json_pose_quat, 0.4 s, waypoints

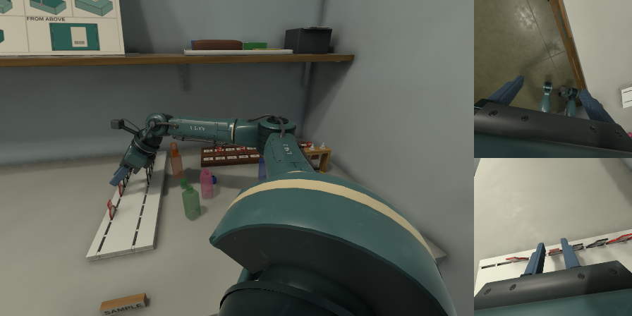R 572 -391 75, 58 41 -71, 59 -81 1, 32. L 520 169 247, 0 0 -100, 0 -100 0, 110. Base. Head -67 29. Camera 65 -83 407, 34 -80 -49, -92 -39 0
{"right": {"position": [0.572, -0.391, 0.075], "rotation": [0.114, -0.877, -0.288, -0.367], "gripper": 0.032}, "left": {"position": [0.520, 0.169, 0.247], "rotation": [0.000, 1.000, 0.001, 0.000], "gripper": 0.110}, "base": [0.000, 0.000, 0.000], "head": [-1.166, 0.509]}

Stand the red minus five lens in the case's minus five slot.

{"right": {"position": [0.571, -0.391, 0.059], "gripper": 0.027}, "head": [-1.158, 0.508]}
